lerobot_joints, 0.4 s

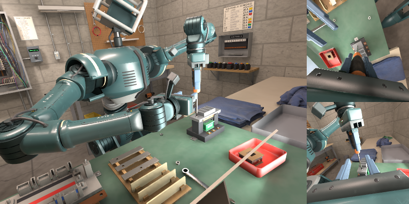R joints 61 62 -69 114 -19 43 95, 398 -74 220, -4 100 -5, 100 4 0, 44. L joints 113 21 -90 102 112 -93 -66, 388 29 231, 1 0 -100, -54 84 0, 33. Torso joints 374. Base. Camera 643 -582 401, -58 75 -33, 81 58 -10
{"right_j1.pos": 61.5, "right_j2.pos": 62.4, "right_j3.pos": -68.6, "right_j4.pos": 114.0, "right_j5.pos": -19.3, "right_j6.pos": 43.4, "right_j7.pos": 95.4, "right_grip.pos": 40, "left_j1.pos": 112.6, "left_j2.pos": 21.1, "left_j3.pos": -90.1, "left_j4.pos": 101.6, "left_j5.pos": 112.0, "left_j6.pos": -93.5, "left_j7.pos": -66.4, "left_grip.pos": 30, "t1.pos": 373.8, "forward.pos": 0.0, "left.pos": 0.0, "turn_left.pos": 0.0}

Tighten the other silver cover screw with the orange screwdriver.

{"right_j1.pos": 61.7, "right_j2.pos": 62.3, "right_j3.pos": -68.6, "right_j4.pos": 113.9, "right_j5.pos": -19.3, "right_j6.pos": 43.4, "right_j7.pos": 95.6, "right_grip.pos": 40, "left_j1.pos": 107.2, "left_j2.pos": 20.6, "left_j3.pos": -84.9, "left_j4.pos": 101.4, "left_j5.pos": 108.2, "left_j6.pos": -97.8, "left_j7.pos": -118.7, "left_grip.pos": 0, "t1.pos": 372.7, "forward.pos": -0.1, "left.pos": -0.1, "turn_left.pos": 0.0}
